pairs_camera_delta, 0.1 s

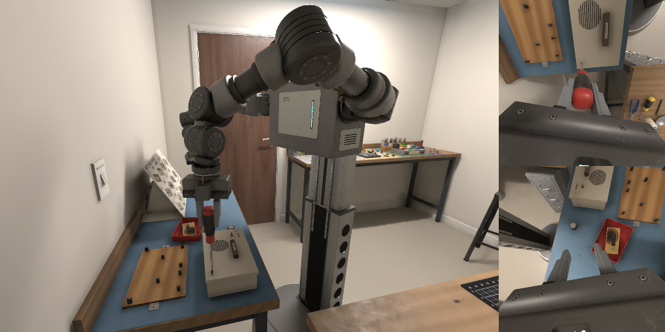R -195 46 977, 34 91 -22, -80 16 -58, 44. L -103 142 569, 0 96 26, 100 2 -8, 29. Base. Camera 518, 0 -96 -27

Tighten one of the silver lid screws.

R: position x=-1 y=+0 z=+0 | L: position x=+0 y=+1 z=+0 rotation rx=-0.1 ry=-1.1 rz=-0.3 grip=-28 | base forward=+0 left=+0 turn_left=+0.0
